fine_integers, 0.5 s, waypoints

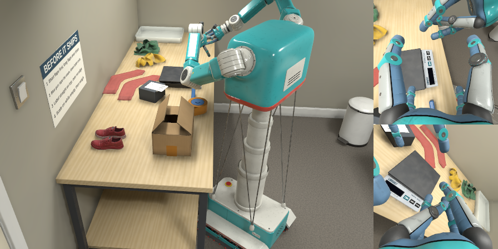R 542 -216 269, 69 49 -53, 59 -81 1, 0, tips 0 22 112, 18 0 131, 0 24 129, -18 0 131. L 499 -137 269, 31 -68 -67, -44 -72 53, 126, tips 0 73 123, 73 0 123, 0 -73 123, -72 0 123. Base. Camera -640 1395 997, 52 -65 -56, -77 -64 1
54167,-21626,26881,-23993,-7842,-13261,0,0,2201,11179,1827,0,13060,0,2431,12867,-1793,0,13062,49943,-13651,26904,23447,-4135,6025,12610,0,7258,12326,7257,0,12302,0,-7286,12308,-7245,0,12286,0,0,0

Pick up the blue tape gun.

57190,-22176,27277,-24478,-7259,-13240,0,0,2171,11206,1792,0,13052,0,2140,12799,-1866,0,13119,48908,-11382,25246,24591,-7028,5596,11408,0,6608,12526,6357,0,12552,0,-6436,12558,-6283,0,12492,-101,29,-48
